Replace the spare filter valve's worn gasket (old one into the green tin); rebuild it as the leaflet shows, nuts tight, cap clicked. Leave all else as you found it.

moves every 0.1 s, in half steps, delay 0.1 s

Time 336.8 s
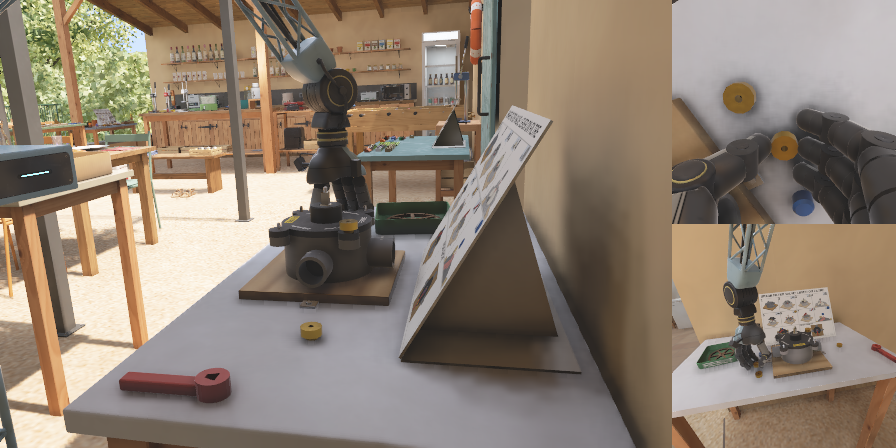C513 R499567508500600500570500571024t500476676i530520678m500523678r470521678e430411475

R500486500500496500500t500507497
R500472500500490500500t500506498m500493498
R498454499500466500500i500499500m500492498
R498446496500442500500
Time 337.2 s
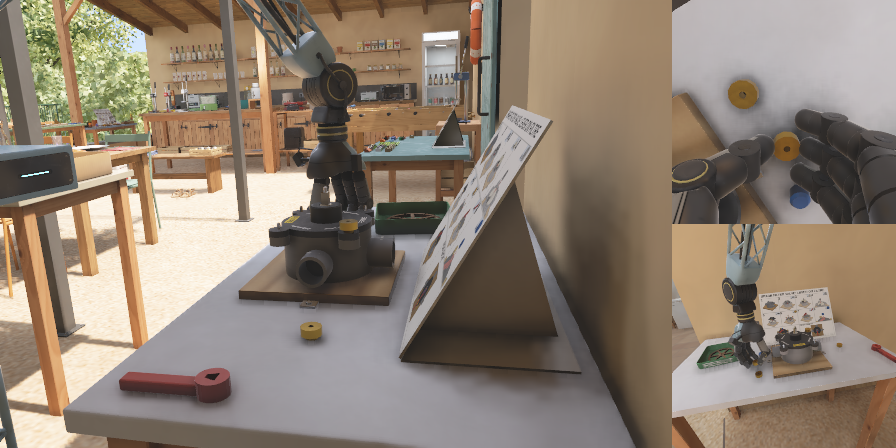C513 R499564509501600500567500575023t500479675i530519677m500525678r470518677e429410474

R495442492499426502500
R494442490499424502500e484472456
R492444486499424502500
R491444481500424500500
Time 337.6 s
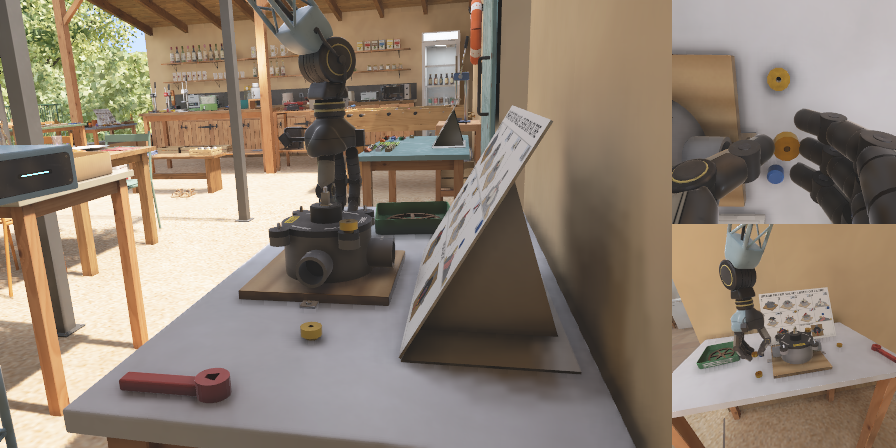C513 R498552507500600500522500598023t500479675i530518677m500525678r470518677e426404466

R486448473500424500500
R483450469500426500500
R483456466499426502500
R482458464499424502500
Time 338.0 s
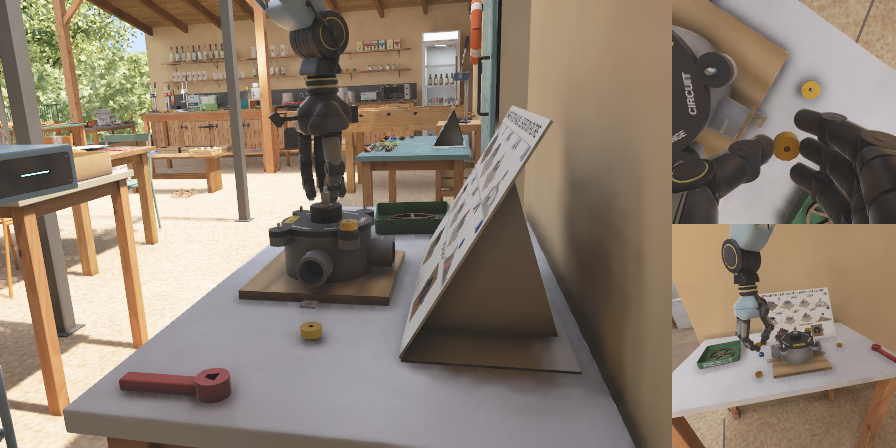C513 R495542502501600500469500595023t500479675i530518677m500525678r470518677e421398455

R478464459499424502500
R476466458500424500500
R475470455500426500500
R476472453499426502500
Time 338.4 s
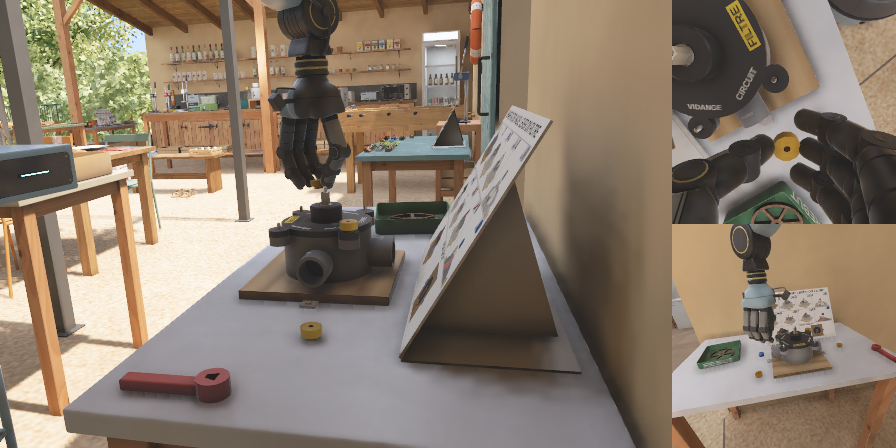C513 R491534494501600500425501566023t500479675i530518677m500525678r470518677e416394443

R475474452499424502500
R475478455499426502500
R478494459500436500500
R483510469500448500500
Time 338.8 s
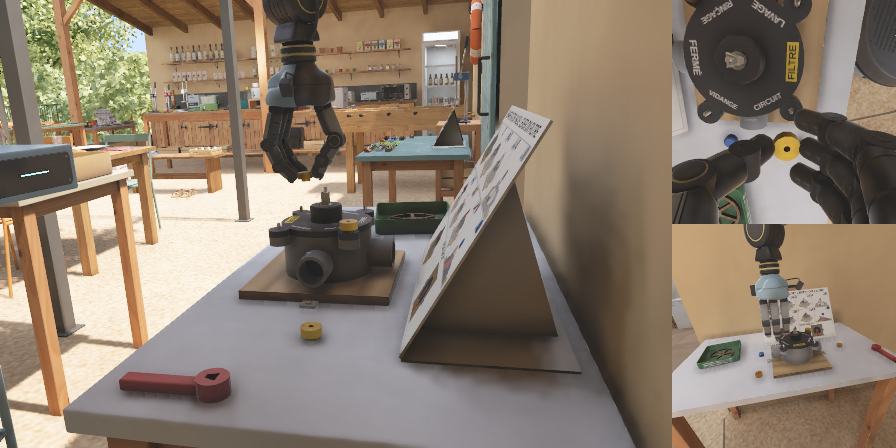C513 R486529485500600500402500520023t500479675i530518677m500525678r470518677e411391432

R490512482499470502500
hold
hold
R500500500500500500500t500504499m500491497
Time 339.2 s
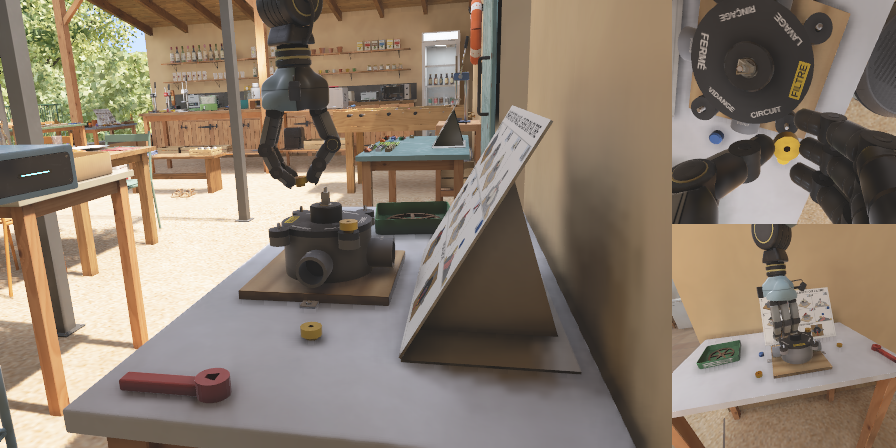C513 R484531482500600500400500501023t500479675i530518677m500525678r470518677e410392426

hold
R498506499
R496518502
R496528502
